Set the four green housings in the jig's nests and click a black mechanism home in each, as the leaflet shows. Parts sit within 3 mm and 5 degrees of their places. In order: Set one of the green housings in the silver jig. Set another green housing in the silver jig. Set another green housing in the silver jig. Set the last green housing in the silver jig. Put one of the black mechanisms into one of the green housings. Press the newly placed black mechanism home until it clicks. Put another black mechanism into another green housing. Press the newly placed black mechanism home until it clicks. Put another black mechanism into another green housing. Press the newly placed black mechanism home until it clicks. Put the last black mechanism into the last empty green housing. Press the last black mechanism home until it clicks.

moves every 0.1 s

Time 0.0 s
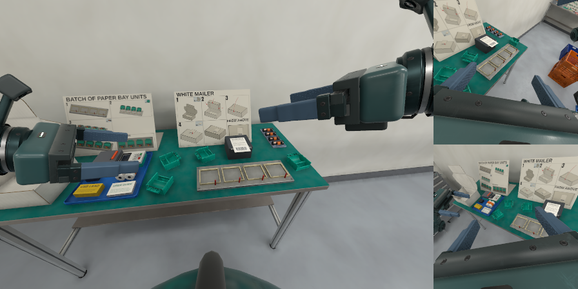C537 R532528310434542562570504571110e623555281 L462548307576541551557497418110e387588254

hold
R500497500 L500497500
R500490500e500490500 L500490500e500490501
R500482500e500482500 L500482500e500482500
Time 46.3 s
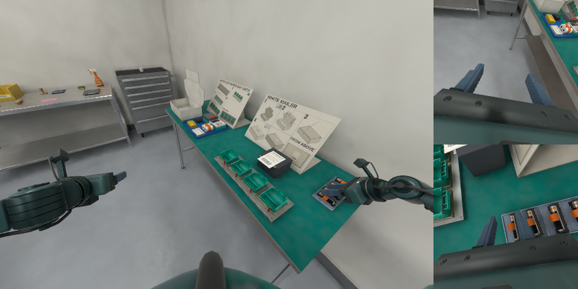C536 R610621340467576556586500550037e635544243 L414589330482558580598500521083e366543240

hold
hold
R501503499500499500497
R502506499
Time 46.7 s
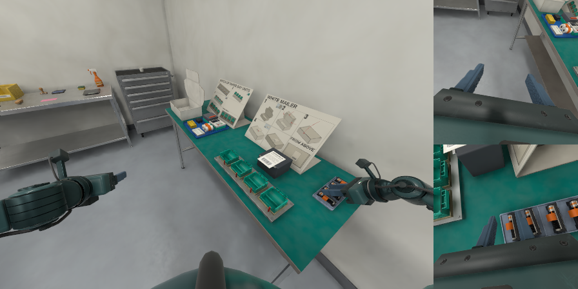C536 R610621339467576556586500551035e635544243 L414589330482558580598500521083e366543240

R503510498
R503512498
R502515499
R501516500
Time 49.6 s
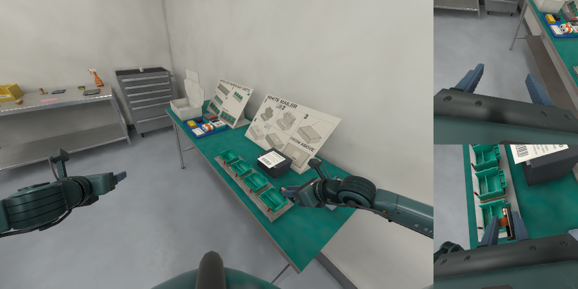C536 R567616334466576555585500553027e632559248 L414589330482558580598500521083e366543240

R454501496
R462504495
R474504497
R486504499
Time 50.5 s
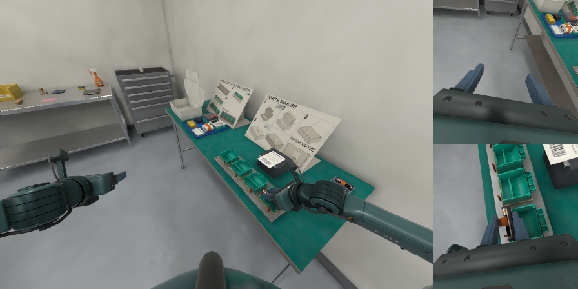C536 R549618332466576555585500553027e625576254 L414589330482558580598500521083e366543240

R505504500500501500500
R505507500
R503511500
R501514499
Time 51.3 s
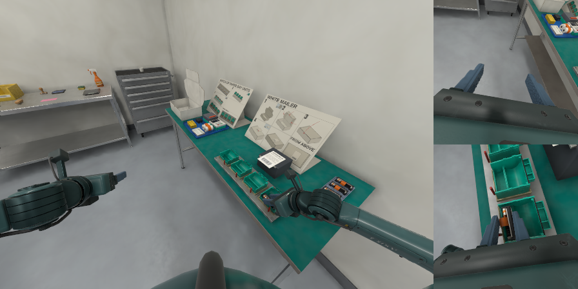C536 R551626332466576555585500552027e624578252 L414589330482558580598500521083e366543240

hold
hold
R500501499
R500499499499500500510
R500499500499500500506
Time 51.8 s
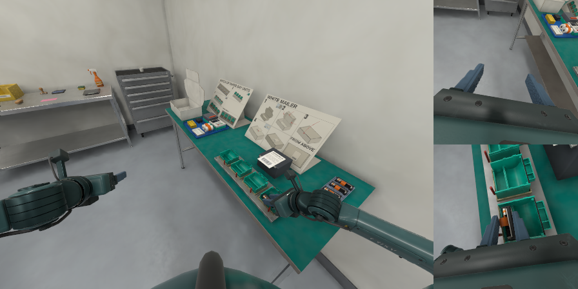C536 R551626332466576555585500552027e624578252 L414589330482558580598500521083e366543240

hold
hold
hold
hold
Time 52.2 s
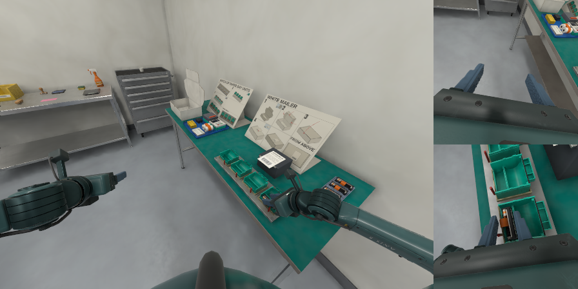C536 R551626332466576555585500552033e624578252 L414589330482558580598500521083e366543240

R500499500
R500495500
R499492499
R496494497
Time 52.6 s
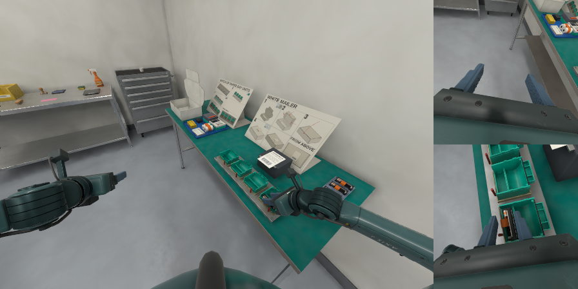C536 R550624332466576555585500552033e625577252 L414588330482558580598500521083e366543240

R493498495
R494503496
R497508499
R499511502
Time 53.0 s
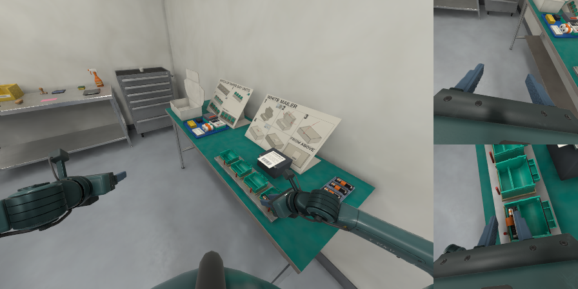C536 R548625331466576555585500552033e624579252 L414588330482558580598500521083e366543240

R499513502
R499513501
R499511500
R500504499
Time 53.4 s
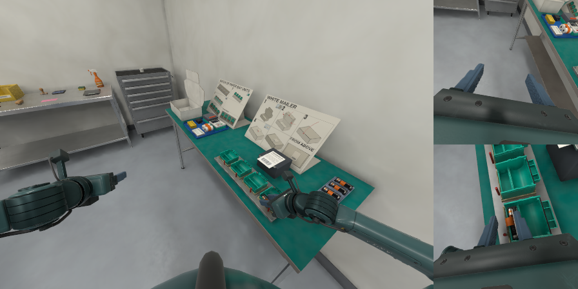C536 R545627331467575557585499552033e620582252 L411590329482557580598500522083e363545240

R501497499
R505496501
R508497505e505490502
R506503504
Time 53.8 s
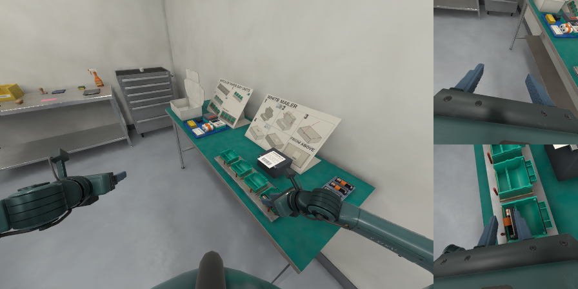C536 R550624332466576555585500552033e624577253 L414588330482558580598500521083e366543240

R502508501
hold
R500502500
R500501500500501500482
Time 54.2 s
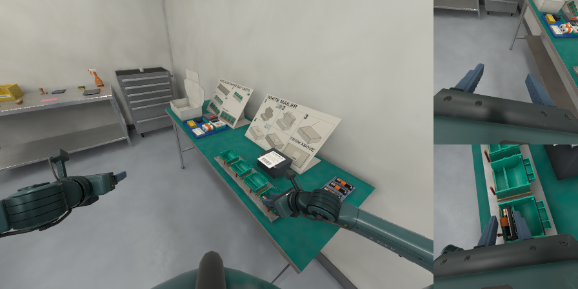C536 R551626332466576555585500552033e624577253 L414588330482558580598500521083e366543240

hold
hold
hold
hold
R500499500
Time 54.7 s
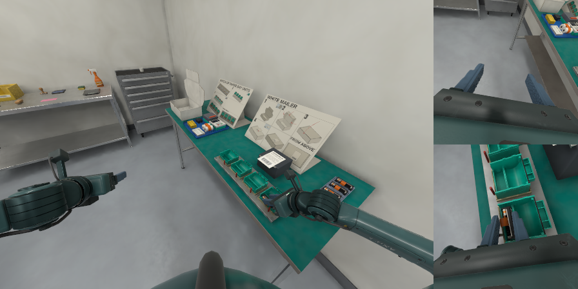C536 R551626332467576556586500551026e624578252 L414589330482558580598500521083e366543240

R500497500
R500496500
R500496500
hold
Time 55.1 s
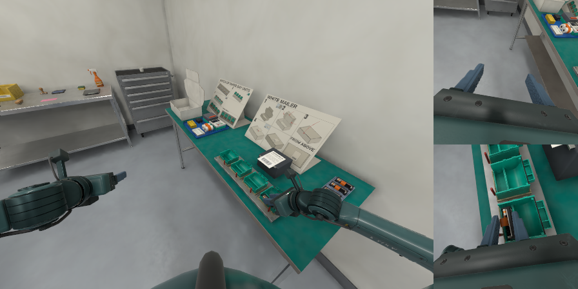C536 R551625332467576556586500551025e624577253 L414589330482558580598500521083e366543240

hold
hold
R500502500
R500505500500500500511
hold
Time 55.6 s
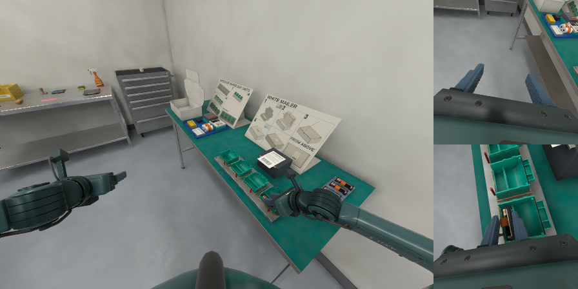C536 R551626332467576556586500551025e624578252 L414589330482558580598500521083e366543240

hold
hold
hold
hold
R500493500
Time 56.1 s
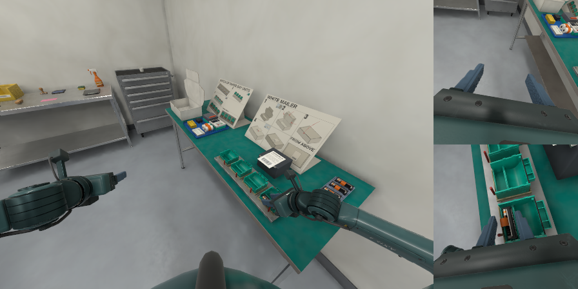C536 R551626332467576556586500551036e624578252 L414589330482558580598500521083e366543240

R502485500
R508479502500499500500
R515477504
R527483506500499500500
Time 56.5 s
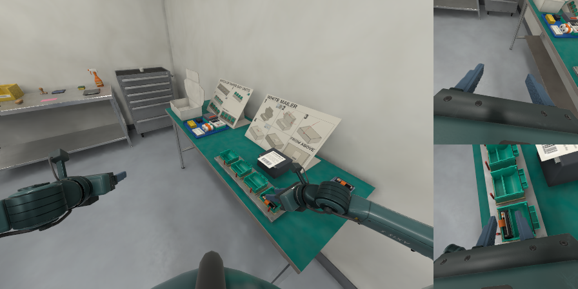C536 R554618333466576555585500552036e627571252 L414589330482558580598500521083e366543240

R539493508500498500500
R546500510
R548503511500498500500
R549503511500498500500
